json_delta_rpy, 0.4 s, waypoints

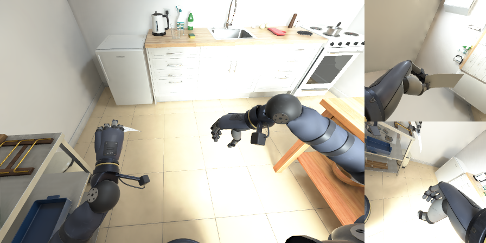R 422 -210 180, 0 0 -100, 71 71 0, 35, tips 15 22 124, 21 71 125, 4 72 125, -12 73 121, -27 74 109. L 507 160 218, 88 26 -40, -47 33 -82, 0, tips 15 -40 125, 24 -53 126, 6 -52 125, -10 -42 61, -22 -40 55. Base. Head -9 46. Camera 130 -13 610, 69 -11 -72, -16 -99 0

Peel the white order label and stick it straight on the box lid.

{"right": {"position": {"x": 0.0, "y": 0.1, "z": 0.0}, "thumb": {"thumb_x": -0.2, "thumb_y": 0.3, "thumb_z": 0.3}, "index": {"index_x": 0.2, "index_y": -0.2, "index_z": 0.1}, "middle": {"middle_x": 0.0, "middle_y": -0.1, "middle_z": -0.2}, "little": {"little_x": -0.1, "little_y": 0.1, "little_z": 0.0}}, "left": {"position": {"x": 0.0, "y": 0.1, "z": 0.0}, "thumb": {"thumb_x": -0.9, "thumb_y": -4.7, "thumb_z": -2.0}, "index": {"index_x": -0.1, "index_y": 1.7, "index_z": -1.0}, "middle": {"middle_x": -0.5, "middle_y": 3.3, "middle_z": -2.0}, "ring": {"ring_x": -0.1, "ring_y": -0.1, "ring_z": 0.0}, "little": {"little_x": 0.2, "little_y": 0.1, "little_z": -0.5}}, "base": {"forward": 11.4, "left": 0.3, "turn_left": 2.8}, "head": {"pan": 0.1, "tilt": 0.0}}
